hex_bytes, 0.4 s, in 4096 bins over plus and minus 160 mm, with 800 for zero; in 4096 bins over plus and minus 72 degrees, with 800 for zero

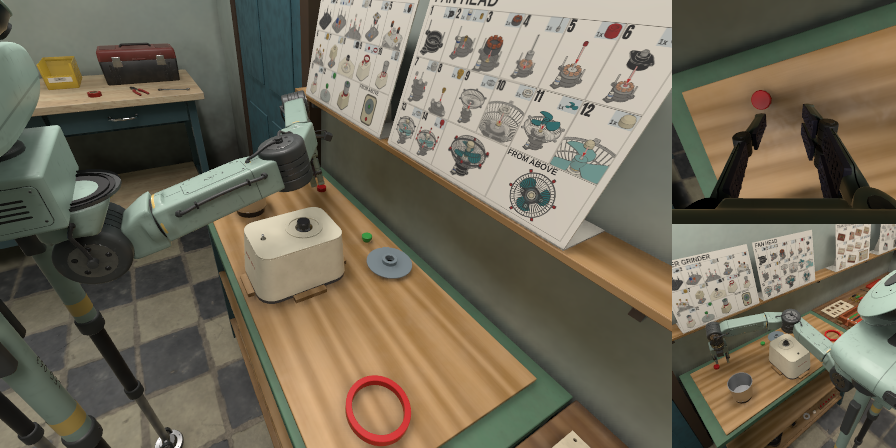R -52 526 1003, 23 97 6, 20 2 -98, 45. Base. Camera 615, 2 58 81, 100 -3 0

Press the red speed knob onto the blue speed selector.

82C6818FE8018207619F1800800800
